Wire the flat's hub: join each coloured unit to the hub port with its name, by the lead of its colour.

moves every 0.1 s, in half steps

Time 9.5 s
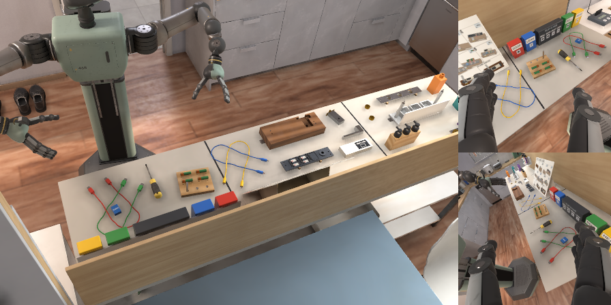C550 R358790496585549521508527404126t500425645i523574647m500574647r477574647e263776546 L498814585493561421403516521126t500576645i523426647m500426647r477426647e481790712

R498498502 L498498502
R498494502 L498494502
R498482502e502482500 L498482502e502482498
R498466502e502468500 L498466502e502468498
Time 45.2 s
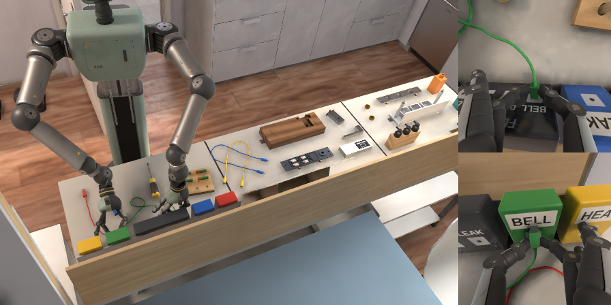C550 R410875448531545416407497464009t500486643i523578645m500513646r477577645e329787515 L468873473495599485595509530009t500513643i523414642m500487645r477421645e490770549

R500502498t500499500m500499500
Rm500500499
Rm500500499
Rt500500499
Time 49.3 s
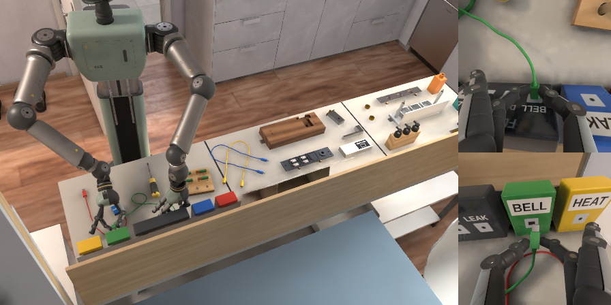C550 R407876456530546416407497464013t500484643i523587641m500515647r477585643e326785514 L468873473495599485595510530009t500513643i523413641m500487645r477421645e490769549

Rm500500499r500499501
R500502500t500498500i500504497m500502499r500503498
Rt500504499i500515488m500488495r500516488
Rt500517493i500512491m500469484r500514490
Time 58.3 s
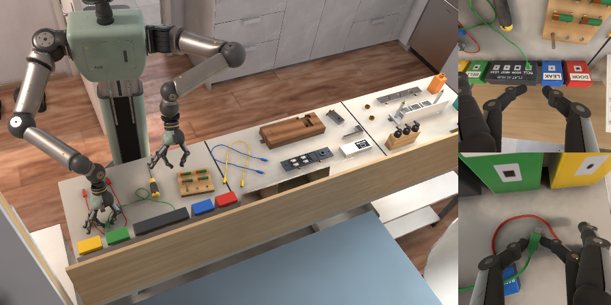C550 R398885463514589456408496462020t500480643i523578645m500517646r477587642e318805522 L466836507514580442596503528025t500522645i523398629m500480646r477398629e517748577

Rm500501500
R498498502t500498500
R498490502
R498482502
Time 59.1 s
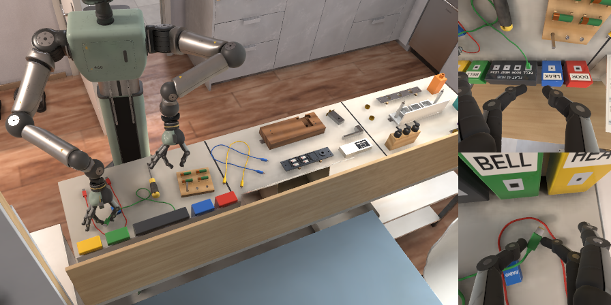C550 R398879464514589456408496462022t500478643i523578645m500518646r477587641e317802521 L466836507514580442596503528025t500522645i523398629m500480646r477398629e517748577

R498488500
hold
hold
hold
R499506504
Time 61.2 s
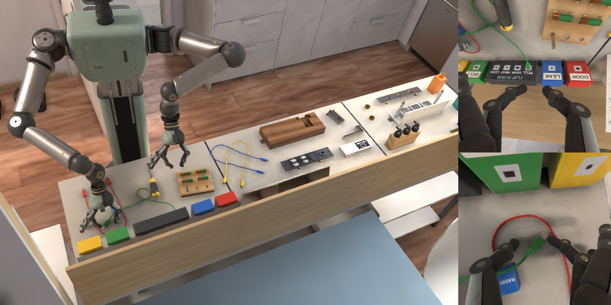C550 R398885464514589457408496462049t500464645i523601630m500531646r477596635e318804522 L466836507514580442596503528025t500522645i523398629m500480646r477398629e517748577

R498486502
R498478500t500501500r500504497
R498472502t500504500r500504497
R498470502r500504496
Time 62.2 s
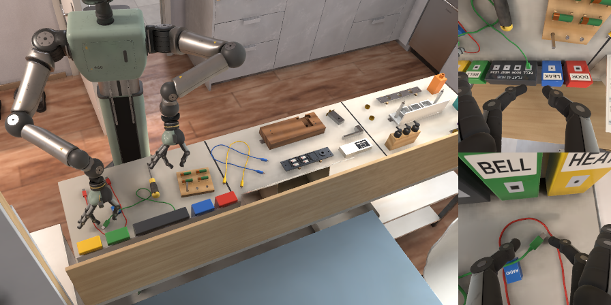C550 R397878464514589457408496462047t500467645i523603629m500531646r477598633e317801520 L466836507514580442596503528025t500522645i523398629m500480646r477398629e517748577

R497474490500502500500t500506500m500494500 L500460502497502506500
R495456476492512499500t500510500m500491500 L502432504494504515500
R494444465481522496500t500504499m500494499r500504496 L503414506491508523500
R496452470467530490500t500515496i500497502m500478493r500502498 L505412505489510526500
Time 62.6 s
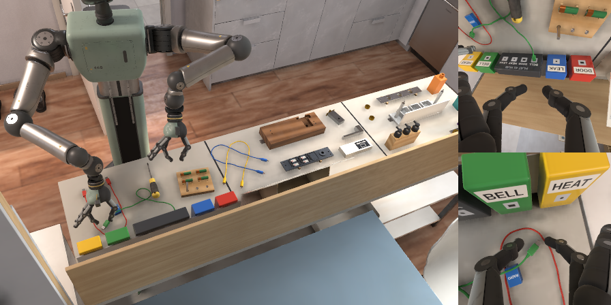C550 R397870458511586450405495471032t500473645i523603629m500524646r477598633e318798519 L466823507503579439596514524025t500522645i523398629m500480646r477398629e524747590

R496470482456536485500t500501500i500500499m500499500r500504496 L506420503489510526500e535514590
R496494500458542485500t500500501i500501499m500502502 L504428503489508526500
R500512516466548488500t500510498i500499501m500488497r500503497e532554518 L504434501487508528500
R506528532482552498500t500499501i500501499m500503501r500505495e574586531 L504454501489508526500
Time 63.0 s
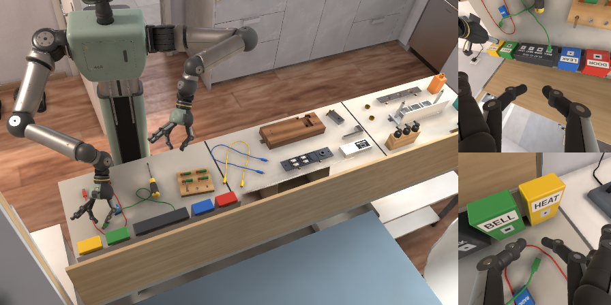C550 R396867457498567426400500502021t500478644i523602629m500516645r477597634e319806522 L467807508484572432592535515025t500522645i523398629m500480646r477398629e531752610

R509538541495552505500t500502500i500500501m500498500r500505496e601600550 L504474501491508521500
R510546547499548508500t500496502i500502499m500510503r500504496e601584554 L502494502492508517500
R506546546497544510500r500504496e586554546 L500510502494506513500
R502530530495528507500r500504496e556522525 L498516502
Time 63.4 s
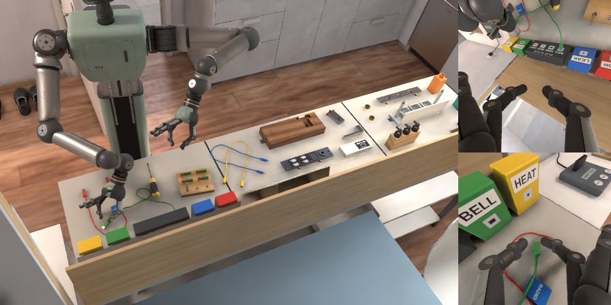C550 R398876466468564430408495538023t500479645i523603629m500519646r477598633e339824533 L468805508471565430587548508025t500522645i523398629m500480646r477398629e533758619

R498512512494512503500r500504496e525504505 L496516502498500502500
R494502503496504500500i500501499r500504496e510498499 L494510503
Re504496498
hold
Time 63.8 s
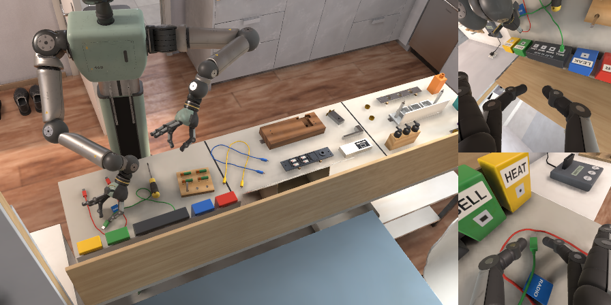C550 R397878467463562430410495543026t500478645i523601630m500521647r477598633e342825534 L468807508470564429587549508025t500522645i523398629m500480646r477398629e534760620

Rr500506494
R500498502
R500502502500502500500
R499506504r500504496
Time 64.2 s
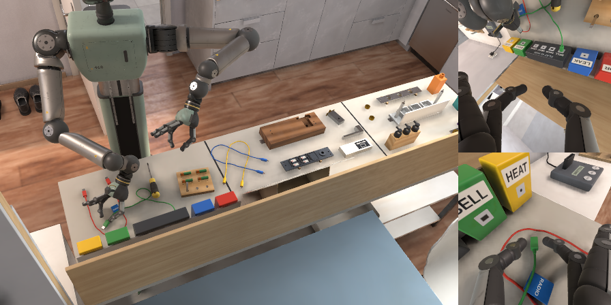C550 R398878467463561430410495544026t500478645i523601630m500521647r477599632e342824534 L468807508470564429587549508025t500522645i523398629m500480646r477398629e534760620

R499506504500504498500
R499506504
R500506504500502500500
R500508504500502500500
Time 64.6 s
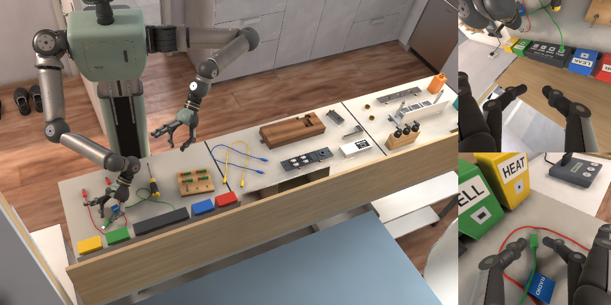C550 R398880468462562431411496546026t500478645i523601630m500521647r477599633e344824534 L468807508470564429587549508025t500522645i523398629m500480646r477398629e534760620

R499508504r500504496
R496506502
R496506500
R498508502
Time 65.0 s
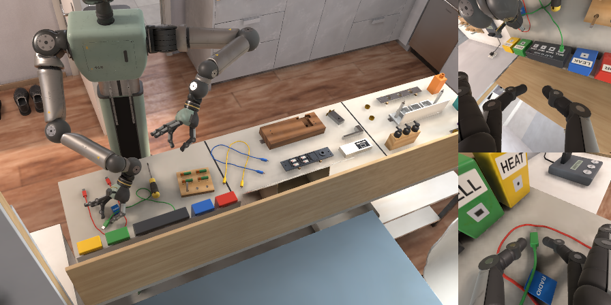C550 R398882468461562431411496546026t500478645i523601630m500521647r477598633e344824534 L468807508470564429587549508025t500522645i523398629m500480646r477398629e534760620

R498508502r500504496
R498508502
R498508502
R498508502
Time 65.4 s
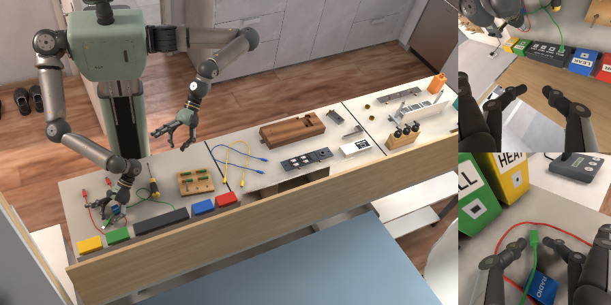C550 R398884468461562431411496546026t500478645i523601630m500521647r477598633e345824533 L468807508470564429587549508025t500522645i523398629m500480646r477398629e534760620

R498508502r500504496
R498508502
R498508502r500506495
R498498502
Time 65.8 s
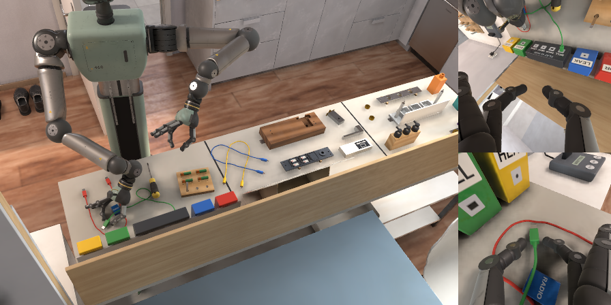C550 R399886468461561431411495546025t500478645i523601630m500521647r477599632e345823533 L468807508470564429587549508025t500522645i523398629m500480646r477398629e534760620

R496496502t500499500
Rr500503497
Rr500501499
hold
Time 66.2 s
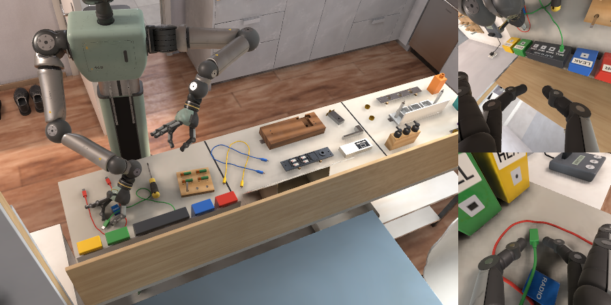C550 R398885468461562431411496546026t500477645i523601630m500521647r477602630e345823533 L468807508470564429587549508025t500522645i523398629m500480646r477398629e534760620

R498498502
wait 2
Rt500501500m500499500r500501499
Rt500505500m500495500
hold
Rt500505500m500495500
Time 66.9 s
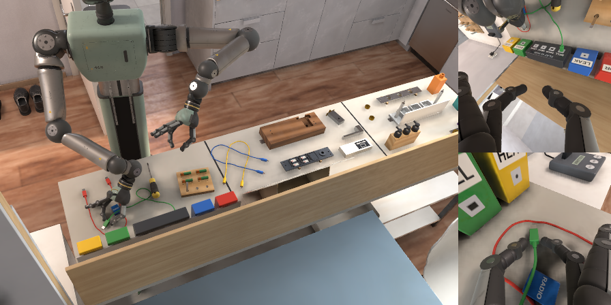C550 R398885468461562431411496546019t500481645i523601630m500517647r477602630e345823533 L468807508470564429587549508025t500522645i523398629m500480646r477398629e534760620

Rt500505500m500495500
Rt500505500m500495500
Rt500505500m500495500
Rt500503499i500501499m500495498r500501499
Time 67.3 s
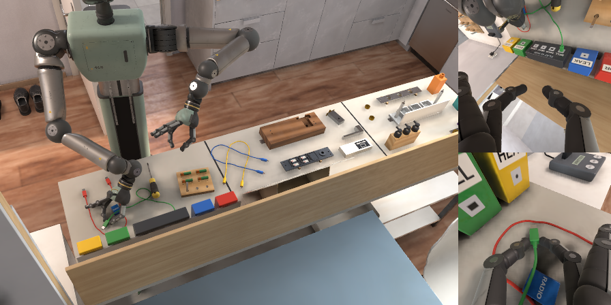C550 R398885468461562431411496546013t500484646i523601630m500515648r477601630e345823533 L468807508470564429587549508025t500522645i523398629m500480646r477398629e534760620

Rt500506497i500498501m500489495r500498501
Rt500510495i500495504m500483492r500495504
Ri500493505m500484493r500493506
Rt500511495i500495504m500484493r500493506
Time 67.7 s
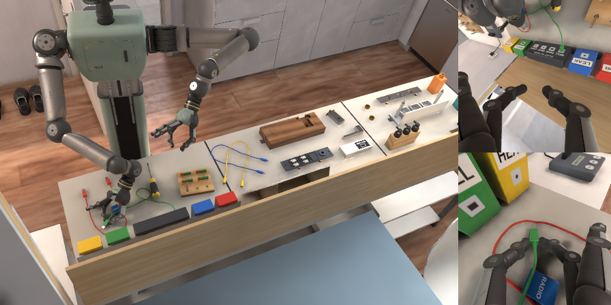C550 R398885468461562432411495546011t500485645i523592638m500513646r477597634e345823533 L468807508470564429587549508025t500522645i523398629m500480646r477398629e534760620

Rt500511496i500497502r500493505
Ri500499501r500493505
hold
Rt500512495i500498501m500481492
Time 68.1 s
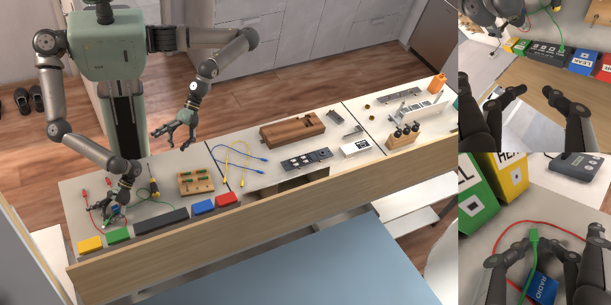C550 R398885468461562432412495546011t500485645i523590639m500513646r477594636e345823533 L468807508470564429587549508025t500522645i523398629m500480646r477398629e534760620

R498488502t500522489i500501499m500467481r500497502
R498468502500496498500t500532480i500500499m500455466
R496440502502488498500t500533479i500497501m500454464r500499501
R496414502505480495500i500494503
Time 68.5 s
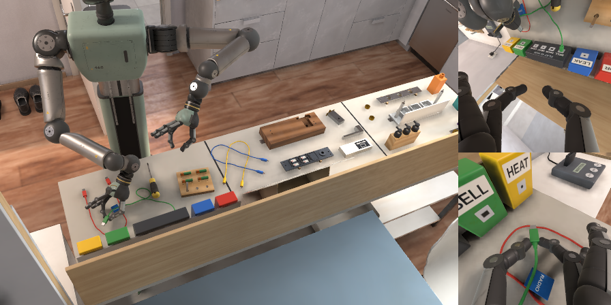C550 R399879468464563431410495543009t500486644i523588640m500513646r477587641e343825534 L468807508470564429587549508025t500522645i523398629m500480646r477398629e534760620

R496400500508466497500t500532480i500493504r500502499
R498402498506454497500t500531481i500493504
R501426494502448498500i500494503e434484484
R509456493500448498500e418446454
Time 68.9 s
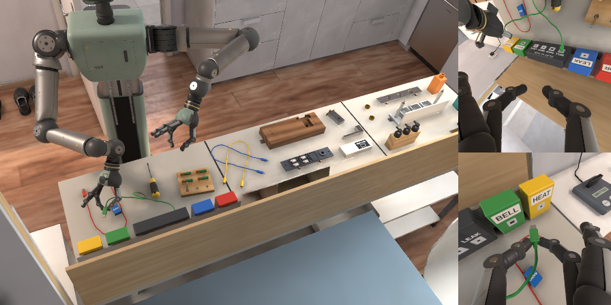C550 R400859467492567426400496507009t500487644i523580644m500513646r477589640e331828536 L468807508470564429587549508025t500522645i523398629m500480646r477398629e534760620

R511482491498456498500e420406437
R507500491498466500500e430396438
R505516491498472500500
R509522489496474499500
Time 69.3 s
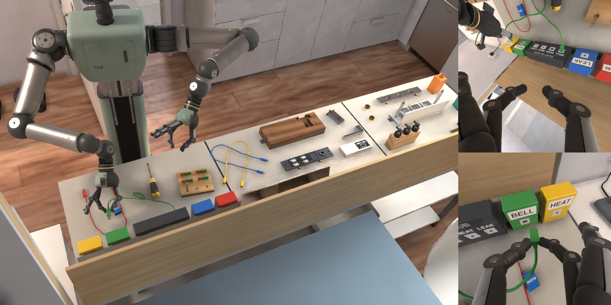C550 R403859465510565425401496484009t500487644i523579645m500513646r477589640e316808524 L468807508470564429587549508025t500522645i523398629m500480646r477398629e534760620

R508532483496476497500
R509542479494476497500e485438480
R511550472494482499500e511448478
R510554468496490499500e536460479
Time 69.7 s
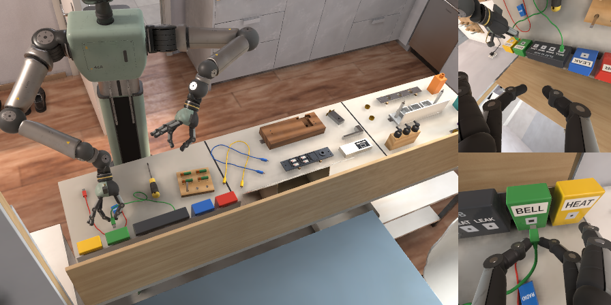C550 R406868460522562425405496468009t500487644i523579645m500513646r477589640e313795519 L468807508470564429587549508025t500522645i523398629m500480646r477398629e534760620

R509542477498494498500e536474485
R504522487e525484491
R500508496
hold
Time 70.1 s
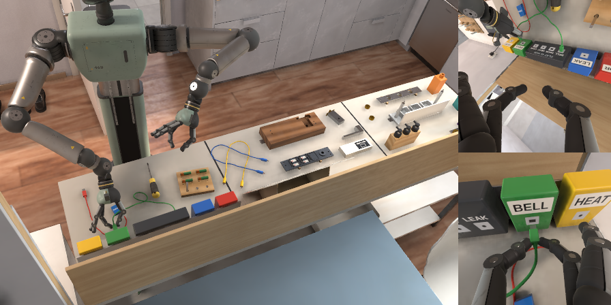C550 R407874456525561425406496466009t500487644i523579645m500513646r477589640e318791517 L468807508470564429587549508025t500522645i523398629m500480646r477398629e534760620

R496500502
R498500502
hold
hold
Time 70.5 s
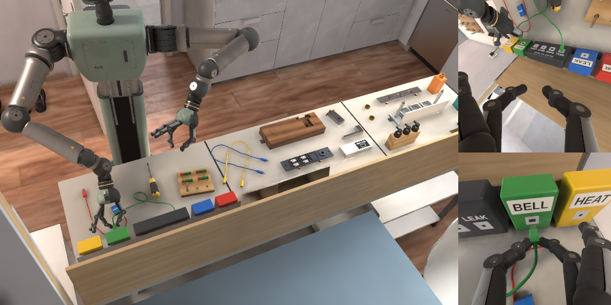C550 R407875456525561425406496466009t500487644i523579645m500513646r477589640e318791517 L468807508470564429587549508025t500522645i523398629m500480646r477398629e534760620

R500500498500496502500
R501500494500492504500
R501498490500494502500
R501498490
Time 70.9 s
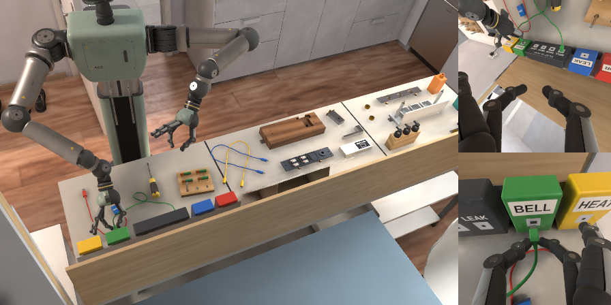C550 R408875454527562426408494462009t500487644i523579645m500513646r477589640e319790516 L468807508470564429587549508025t500522645i523398629m500480646r477398629e534760620

R501498492
R503498494
R501498494
R501498494
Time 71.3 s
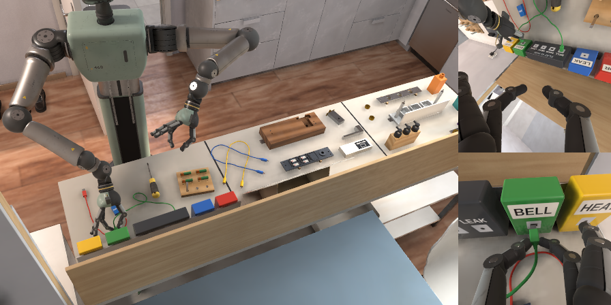C550 R409875453527562426408494462009t500487644i523579645m500513646r477589640e320791516 L468807508470564429587549508025t500522645i523398629m500480646r477398629e534760620

hold
Rt500530482i500499500m500453463
R499498494
hold
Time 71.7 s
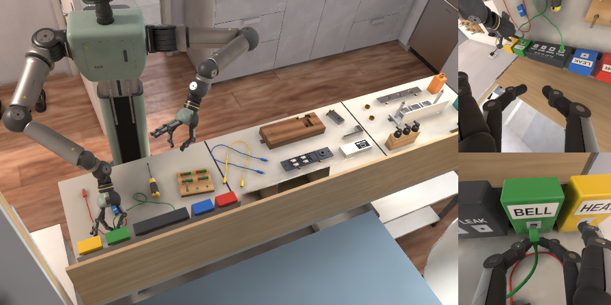C550 R409875453527562426408494462008t500487643i523578645m500513646r477589640e320791516 L468807508470564429587549508025t500522645i523398629m500480646r477398629e534760620

hold
R501496494
R501496492500500498500
R503496492
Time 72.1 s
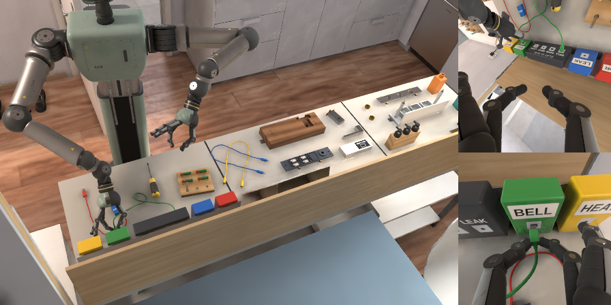C550 R409875453527562426408495462008t500487643i523578645m500513646r477589640e320790516 L468807508470564429587549508025t500522645i523398629m500480646r477398629e534760620

R503498492
hold
R503500490
R502498488
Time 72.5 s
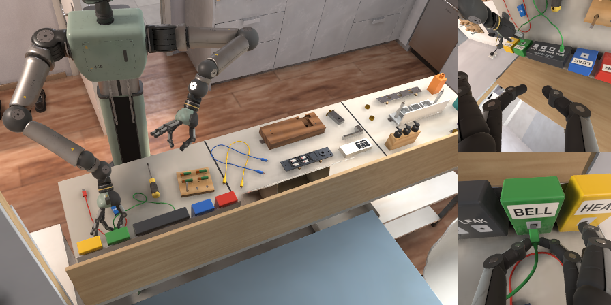C550 R409875453527562426408495462008t500487643i523578645m500513646r477589640e320791516 L468807508470564429587549508025t500522645i523398629m500480646r477398629e534760620

hold
R502496488498502498500
R503496490
hold
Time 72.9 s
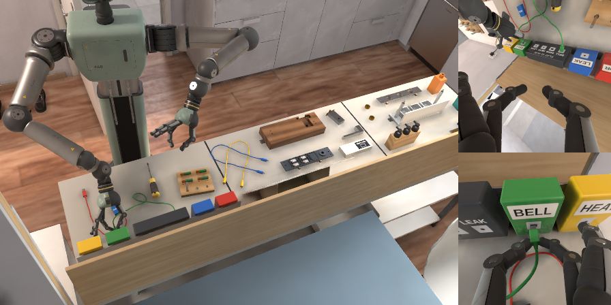C550 R409875453527562426408495462008t500487643i523578645m500513646r477589640e320791516 L468807508470564429587549508025t500522645i523398629m500480646r477398629e534760620

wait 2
R501498494
R500498498
R497498504
R493496511
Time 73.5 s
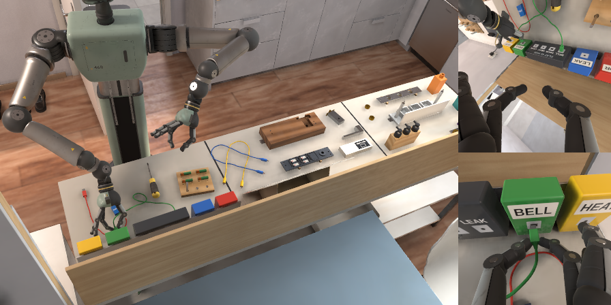C550 R409875453527561426408495462008t500487643i523578645m500513646r477589640e320791516 L468807508470564429587549508025t500522645i523398629m500480646r477398629e534760620

R490498517
R488496520
R492496515
hold
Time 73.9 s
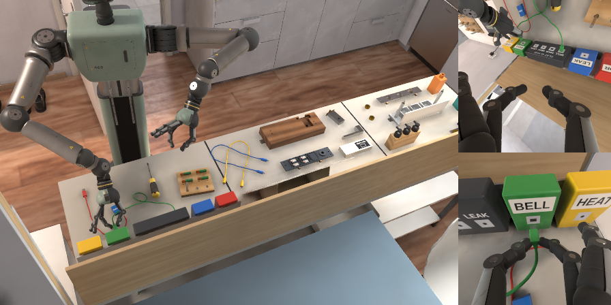C550 R407875457527561426407495462008t500487643i523578645m500513646r477589640e318790517 L468807508470564429587549508025t500522645i523398629m500480646r477398629e534760620

hold
hold
R500500496
R501498492500502500500
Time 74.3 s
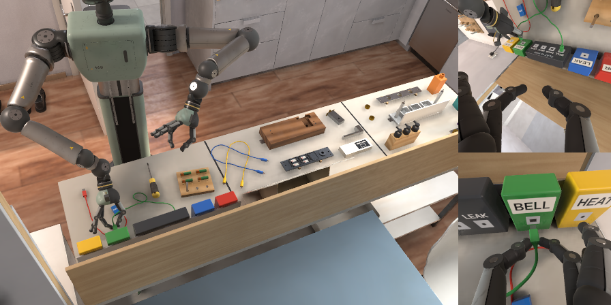C550 R407875456527561426407495463008t500487643i523578645m500513646r477589640e318790517 L468807508470564429587549508025t500522645i523398629m500480646r477398629e534760620

R503498490
R503498492500502500500
R503498492
R501498492
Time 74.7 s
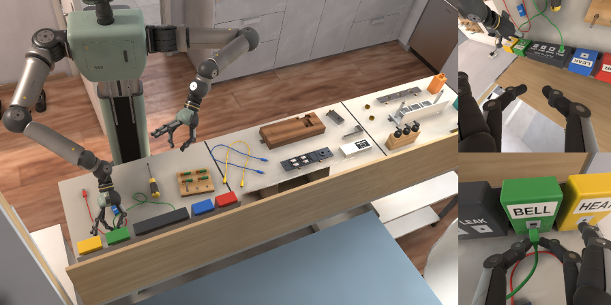C550 R409875453526561425407495464008t500487643i523578645m500513646r477589640e320791516 L468807508470564429587549508025t500522645i523398629m500480646r477398629e534760620

R499498492
R501498496
hold
R500498498
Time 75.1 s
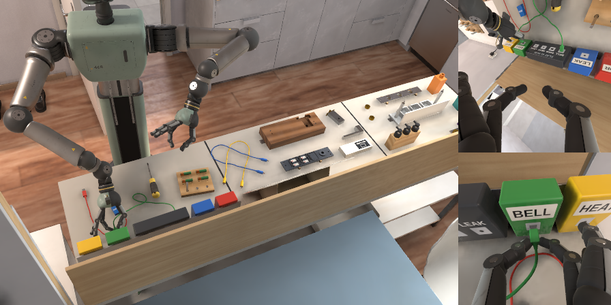C550 R409875453526561425407495464008t500487643i523578645m500513646r477589640e321791516 L468807508470564429587549508025t500522645i523398629m500480646r477398629e534760620

hold
Rt500529484m500453462
hold
R500498498
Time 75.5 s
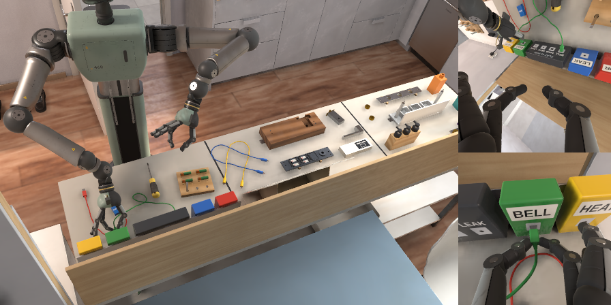C550 R409875453526562425407495464009t500487644i523578645m500513646r477589640e321791516 L468807508470564429587549508025t500522645i523398629m500480646r477398629e534760620

R501498494
R503498490
R502498488500502500500
R502498488
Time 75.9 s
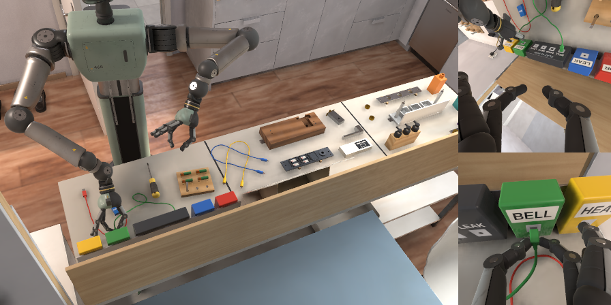C550 R409875452525562426407495464009t500487644i523578645m500513646r477589640e322791516 L468807508470564429587549508025t500522645i523398629m500480646r477398629e534760620

R504498485
R506498481
R505498479
R505496475t500531481m500454465
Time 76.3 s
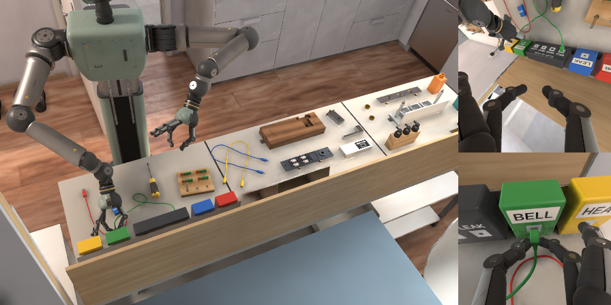C550 R410875451525562426407495464008t500487644i523578645m500513646r477589640e323791516 L468807508470564429587549508025t500522645i523398629m500480646r477398629e533760620

R507496473
R508496471
R508498469
R508498469
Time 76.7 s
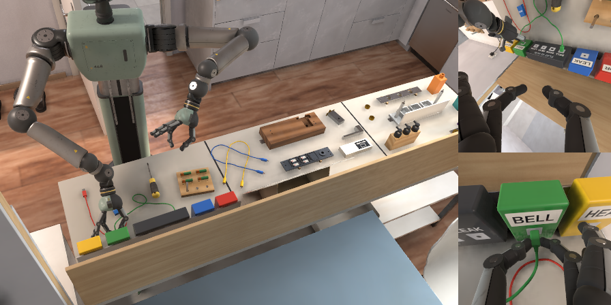C550 R410876450525563426407494464008t500488643i523578645m500514646r477589640e324792516 L468807508470564429587549508025t500522645i523398629m500480646r477398629e533760620

hold
hold
hold
hold
R504494483
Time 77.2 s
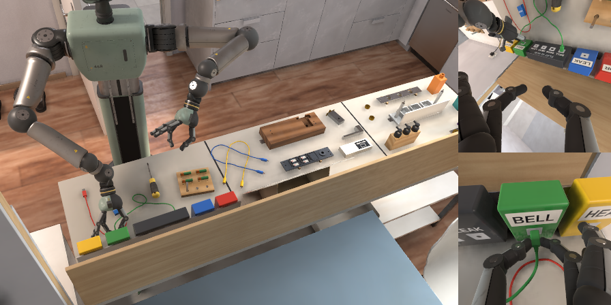C550 R410876450525563426407494464008t500488643i523578645m500514646r477589640e324792516 L468807508470564429587549508025t500522645i523398629m500480646r477398629e533760620

R501496492t500523488m500461477
R500498496t500508497m500485495
R500500498t500499500m500499500
R500500498m500499500
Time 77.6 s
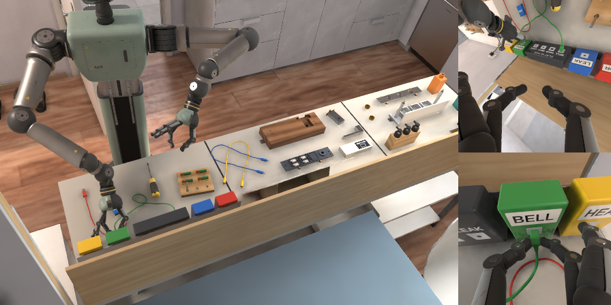C550 R410876450525562425407494464011t500487643i523578645m500515646r477589640e324792516 L468807508470564429587549508025t500522645i523398629m500480646r477398629e534760620

Rm500499500
Rt500499500m500500499
R498498502t500497500i500502499m500502499r500501499
Rt500495500m500504499
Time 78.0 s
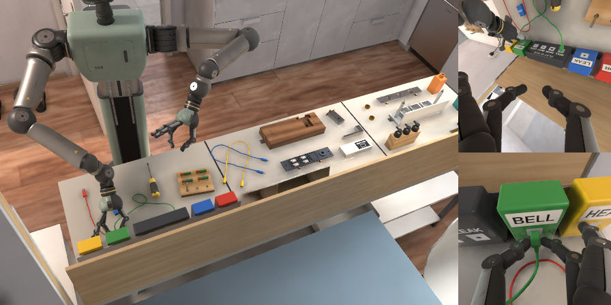C550 R411876449525562425407495464015t500485643i523578645m500517646r477589640e324792516 L468807508470564429587549508025t500522645i523398629m500480646r477398629e534760620

R497496504
R494486513i500506497r500504498
R487472526t500497501i500512494r500508494
R475450539i500518490m500501501r500509493
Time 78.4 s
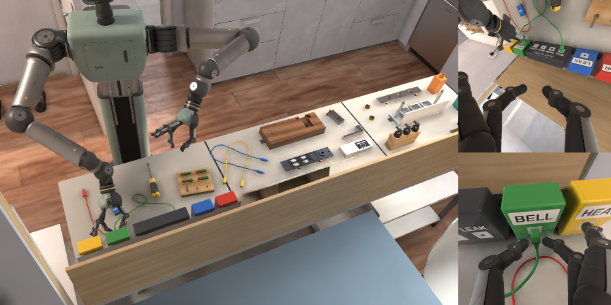C550 R410873452525562425407495464022t500481643i523584642m500520646r477594637e321790516 L468807508470564429587549508025t500522645i523398629m500480646r477398629e534760620

R464430551t500497502i500515490r500504497
R454418554i500511492r500504497
R446412553t500498501i500506495r500504497
R441410548i500504497r500504496
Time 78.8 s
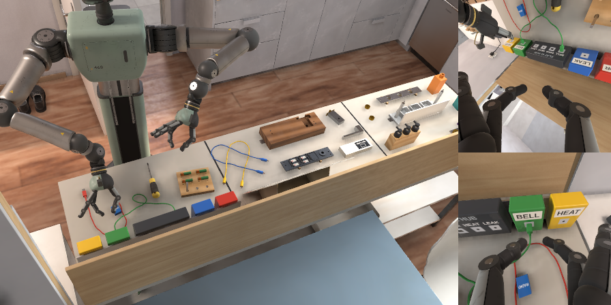C550 R401857463525562425407495464026t500478645i523601631m500521647r477598633e307783518 L468807508470564429587549508025t500522645i523398629m500480646r477398629e534760620

R441412542r500504496
R442420535i500502498
R449438529
R464466519
